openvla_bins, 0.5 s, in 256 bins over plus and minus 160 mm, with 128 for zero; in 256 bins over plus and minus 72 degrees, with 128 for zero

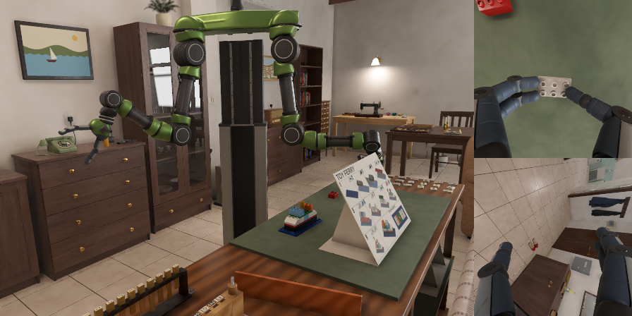R -631 -44 1344, -66 64 -40, -44 -76 -47, 126, tips 0 -75 146, 12 74 147, -12 74 147. L 629 126 1623, -8 95 31, 78 -14 61, 35, tips 0 26 129, 12 -27 131, -12 -27 131. Base. Camera 1350, -3 -98 -20

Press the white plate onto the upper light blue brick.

128 128 128 128 128 128 255 128 128 128 128 128 128 128 128 128 70 131 62 131 151 138 42 128 128 128 128 128 128 128 128 128 128 128 128
